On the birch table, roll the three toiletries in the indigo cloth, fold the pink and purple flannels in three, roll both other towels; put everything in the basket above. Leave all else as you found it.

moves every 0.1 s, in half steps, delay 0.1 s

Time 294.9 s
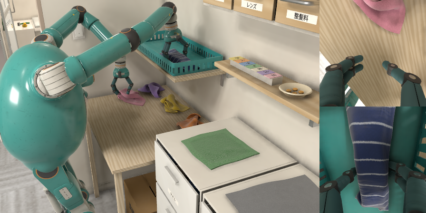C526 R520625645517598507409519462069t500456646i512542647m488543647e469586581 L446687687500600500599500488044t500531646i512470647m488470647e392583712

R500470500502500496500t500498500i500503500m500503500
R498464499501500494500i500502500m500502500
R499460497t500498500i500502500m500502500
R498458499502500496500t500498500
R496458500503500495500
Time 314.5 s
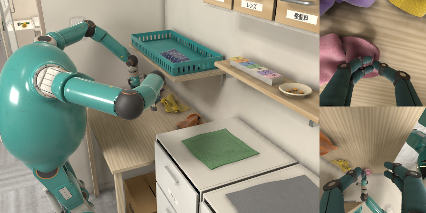C526 R482664591476577559407500462051t500466646i512534647m488534647e475612485 L465705708510599504548499413000t500509643i512491645m488495644e401600712

L486466467502492496500
L490476477499492496500e492472500
L495488488
L499498496
hold
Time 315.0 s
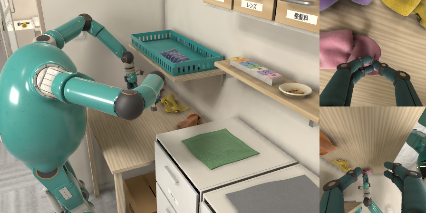C526 R482664591476577559407500462051t500466646i512534647m488534647e475612485 L463699703513599505553497415000t500508643i512491645m488495644e399594712

hold
hold
L497494494500490500500
L494486487499480501500
L491476478497478500500
L489468470497478500500
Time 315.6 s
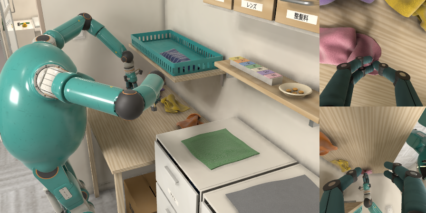C526 R482664591476577559407500462051t500466646i512534647m488534647e475612485 L461696700512599505562496422000t500508643i512491645m488496643e398591712

L484460461497476503500
L484452455496476501500t500490496
L486448454497478500500m500503499
L486448454496478501500
L490450456496478501500i500511496
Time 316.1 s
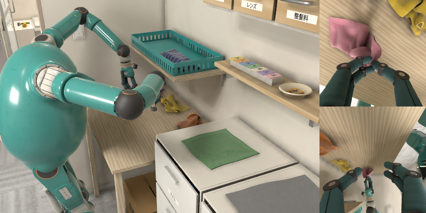C526 R482664591476577559407500462051t500466646i512534647m488534647e475612485 L457683688511599505578495438000t500507643i512491645m488498643e394583711

L494452457497478503500t500490495m500504499
L498452459497478503500e505468485
L501450459497478503500i500512496
L504444456498478504500
L506442452498478504500t500489495
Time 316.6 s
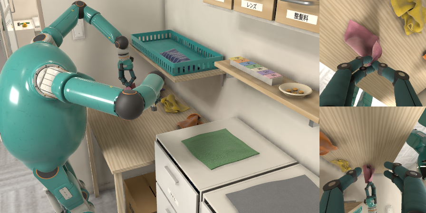C526 R482664591476577559407500462051t500466646i512534647m488534647e475612485 L456669676508600504590495456000t500507643i512491646m488499643e395575707

L508438449497476503500m500504498
L507438451496476504500i500512495
L508438452497478503500
L508440452497478503500e513464470
L508444455498478504500
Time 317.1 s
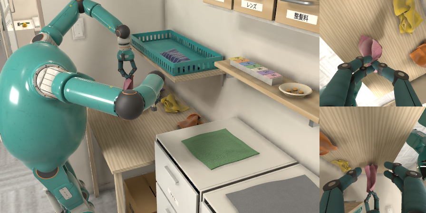C526 R482664591476577559407500462051t500466646i512534647m488534647e475612485 L458652662504600503597496477000t500507644i512491646m488499643e398566700

L509448459498478504500
L509456465496478504500
L507464472497478503500
L504474480497478503500
L502484487497478503500
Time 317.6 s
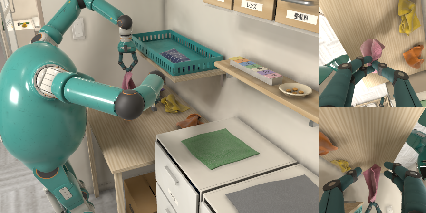C526 R482664591476577559407500462051t500466646i512534647m488534647e475612485 L460640653501600501600499498000t500507643i512491646m488499643e401560694

L500492494
L500498500500496500500
hold
L500500500
hold
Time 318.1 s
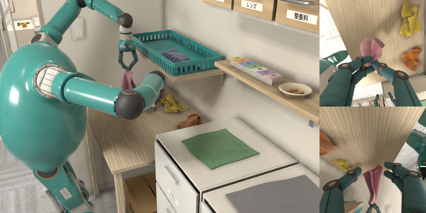C526 R482664591476577559407500462051t500466646i512534647m488534647e475612485 L460639653500600501600500504000t500507643i512491646m488499643e401560694

hold
hold
hold
hold
hold
